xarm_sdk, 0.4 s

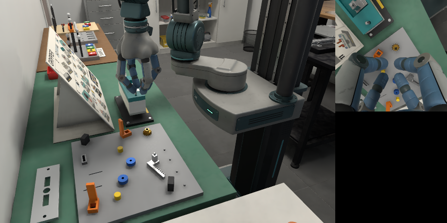R 409 78 1029, 1 0 -100, -15 99 0, 23, tips 0 -21 157, 21 0 157, 0 21 157, -21 0 158. Base. Camera 574 739 1359, -30 -80 -53, -93 36 -1
arm.set_servo_cartesian([408.6, 78.2, 1028.7, -180.0, 0.4, -171.4])
arm.set_gripper_position(120)
arm.move_thumb(0.0, -20.9, 157.2)
arm.move_index(20.9, 0.0, 157.3)
arm.move_middle(0.0, 20.8, 157.1)
arm.move_ring(-20.7, 0.0, 157.7)
base.move(0.0, 0.0, 0.0)

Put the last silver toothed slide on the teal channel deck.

arm.set_servo_cartesian([413.9, 173.0, 982.0, -180.2, 0.3, -161.6])
arm.set_gripper_position(121)
arm.move_thumb(0.0, -21.0, 157.2)
arm.move_index(21.0, 0.0, 157.3)
arm.move_middle(0.0, 20.9, 157.1)
arm.move_ring(-20.5, 0.0, 157.7)
